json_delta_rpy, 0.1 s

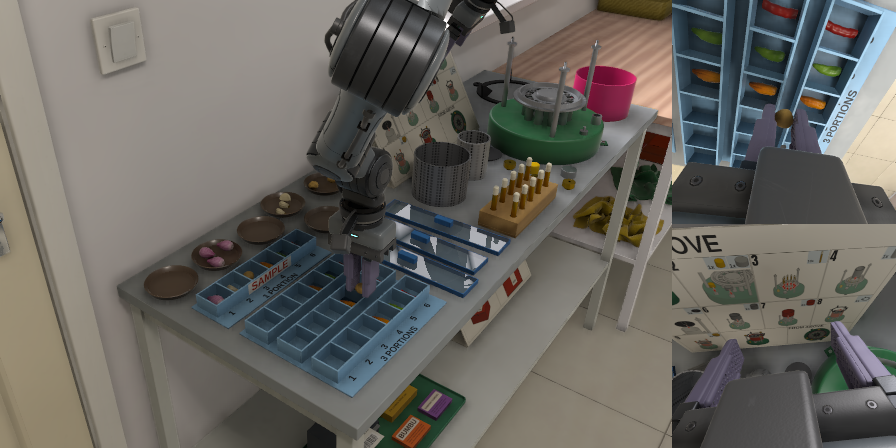R 349 -277 255, 48 -7 -87, 8 -99 12, 94. L 140 353 70, 0 0 -100, -100 -7 0, 20. Base. Camera -356 1075 739, 51 -67 -53, -80 -60 0

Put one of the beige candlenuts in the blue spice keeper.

{"left": {"position": {"x": -9.8, "y": 8.9, "z": -2.5}, "rotation": {"roll": 0.0, "pitch": 0.0, "yaw": -1.4}, "grip": 0.20}}
